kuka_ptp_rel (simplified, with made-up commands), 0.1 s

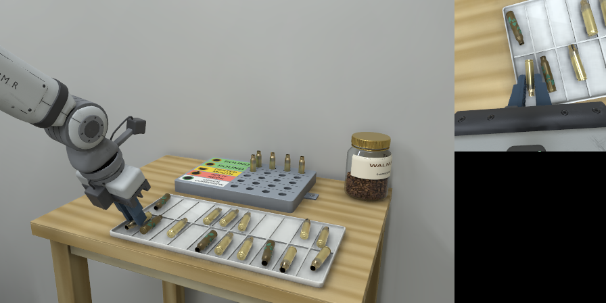R joints -30 -15 141 8 24 -7, 371 192 26, 40 30 -87, 52 -85 -5, 12. Torso joints 404. Camera 208 -501 355, 43 86 -29, 89 -45 0

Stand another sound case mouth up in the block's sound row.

PTP_REL {A1 0.08, A2 -0.09, A3 -0.84, A4 -0.14, A5 1.60, A6 1.34}
GRIP(9.3)
